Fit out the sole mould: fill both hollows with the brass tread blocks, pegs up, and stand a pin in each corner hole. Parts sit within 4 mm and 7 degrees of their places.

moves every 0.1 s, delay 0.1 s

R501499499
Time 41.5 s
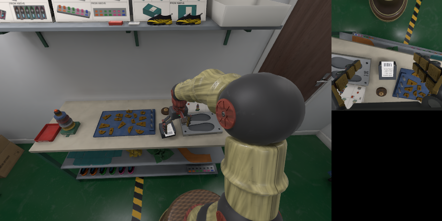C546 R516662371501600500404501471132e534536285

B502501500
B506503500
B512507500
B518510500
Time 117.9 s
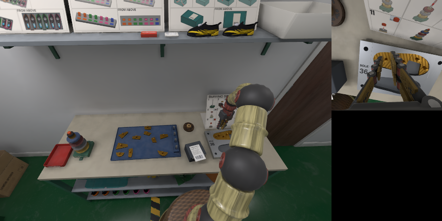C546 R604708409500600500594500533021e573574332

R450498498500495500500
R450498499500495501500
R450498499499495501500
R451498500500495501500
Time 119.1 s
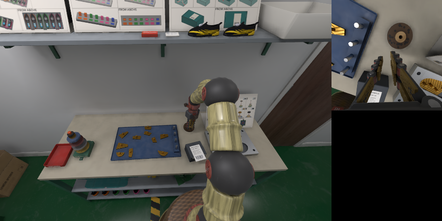C546 R544708411501600500585500553021e543567333

R450498504500495501500
R451498505500495501500
R451498506500495501500
R451498506501495501500
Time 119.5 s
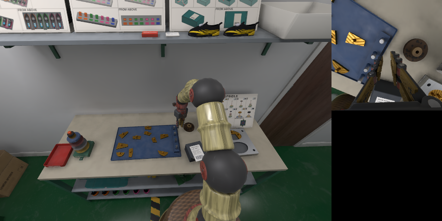C546 R524708413500600500581500559021e533569334

R451498506501495500500
R452498507500494500500
R452498508500494501500
R452499508500495501500
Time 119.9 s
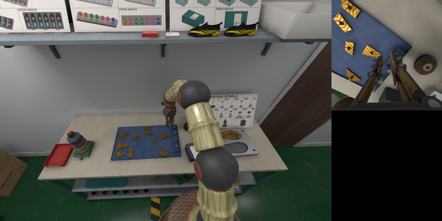C546 R504707417501600500576499565021e523572335

R452499508500495501500
R452500509500495501500
R453506510501496501500
R453514510501497501500
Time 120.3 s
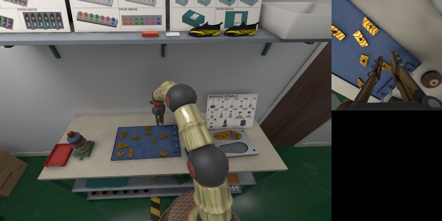C546 R485708420501600499571500570021e514577338

R453522510500497501500
R456526510500497501500
R466522508
R477512506501499501500
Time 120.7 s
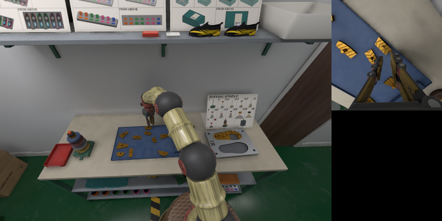C546 R466718424501600499568500573021e503589343

R490503502
R498498500
hold
hold
